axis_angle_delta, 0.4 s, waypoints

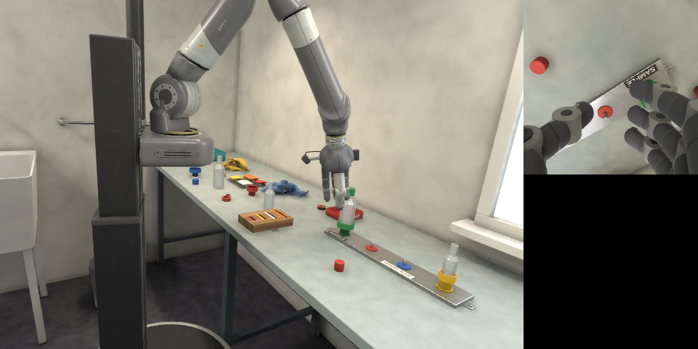R 539 -150 176, 21 5 -98, 35 93 13, 37, tips 0 -31 176, 30 28 178, 0 29 178, -30 28 178. Base. Camera 22 -997 482, 29 92 -25, 96 -28 7

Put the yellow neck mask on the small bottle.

position: -6.8 15.0 -0.4; rotation: 0.00 0.25 0.97 2.2; thumb: 0.0 0.0 0.0; index: 0.0 0.0 0.0; middle: 0.0 0.0 0.0; ring: 0.0 0.0 0.0
